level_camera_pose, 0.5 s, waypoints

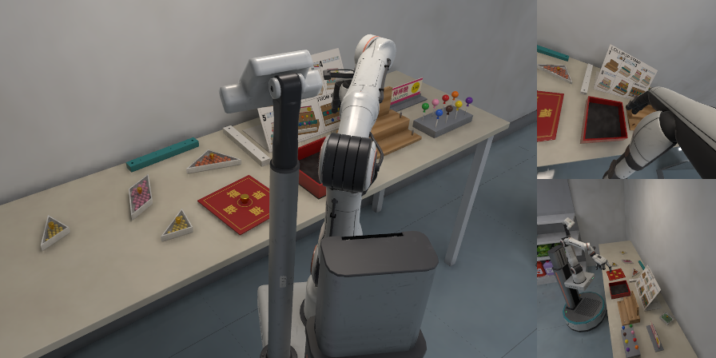R 228 752 1336, 0 100 0, -11 0 99, 136, tips 21 -16 175, 33 148 177, 9 149 178, -14 57 94, -30 55 86. Base. Camera 1045, 1 58 81, 100 -1 0
R557688584500600500489500599136t500500500i500500500m500500500r500500500l500500500 B500500500

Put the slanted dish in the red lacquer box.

R558688584500600500489500599136i501500500 B509515500
